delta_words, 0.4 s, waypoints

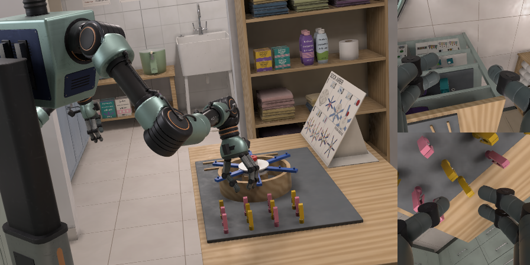R 56 655 1508, 15 93 -34, 81 -31 -49, 31, tips 0 -25 145, 12 24 146, -12 24 146. L -468 614 2074, 16 97 19, 4 -20 98, 54, tips 0 36 145, 12 -35 147, -12 -35 146. Base. Camera 789, -4 30 95, 99 12 0

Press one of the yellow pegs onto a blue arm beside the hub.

R left 15 down 3 away 11 tipaway 1 close 1t500500500i500500499m500500500 L right 5 away 1 tipaway 0 open 1t500500500i500500500m500500500 B500500500
